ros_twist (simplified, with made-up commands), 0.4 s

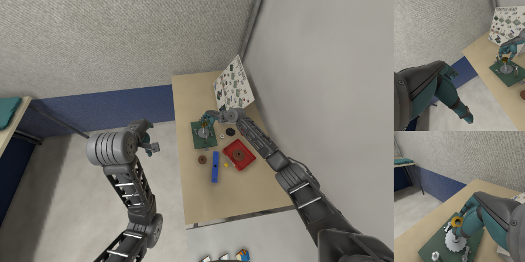R 621 -121 140, -16 45 -88, 95 33 0, 16, tips 15 26 124, 15 68 125, 7 45 63, -10 42 56. L 451 140 380, 0 0 -100, -100 0 0, 96, tips 15 12 123, 21 -106 124, 4 -106 125, -13 -107 122. Base. Head -9 63. Camera 222 -9 847, 45 -7 -89, -15 -99 0

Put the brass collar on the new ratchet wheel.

right_twist: {linear: {x: 0.000, y: 0.000, z: -0.025}, angular: {x: 0.00, y: 0.00, z: 0.00}}
right_gripper: {position: 0.001}
right_thumb: {thumb_x: 0.000, thumb_y: 0.000, thumb_z: 0.000}
right_index: {index_x: 0.000, index_y: 0.000, index_z: 0.000}
right_middle: {middle_x: 0.000, middle_y: 0.000, middle_z: 0.000}
right_ring: {ring_x: 0.000, ring_y: 0.000, ring_z: 0.000}
left_twist: {linear: {x: 0.000, y: 0.000, z: 0.000}, angular: {x: 0.00, y: 0.00, z: 0.00}}
left_gripper: {position: 0.096}
left_thumb: {thumb_x: 0.000, thumb_y: 0.000, thumb_z: 0.000}
left_index: {index_x: 0.000, index_y: 0.000, index_z: 0.000}
left_middle: {middle_x: 0.000, middle_y: 0.000, middle_z: 0.000}
left_ring: {ring_x: 0.000, ring_y: 0.000, ring_z: 0.000}
cmd_vel: {linear: {x: 0.000, y: 0.000}, angular: {z: 0.000}}
head: {pan: 0.00, tilt: 0.00}
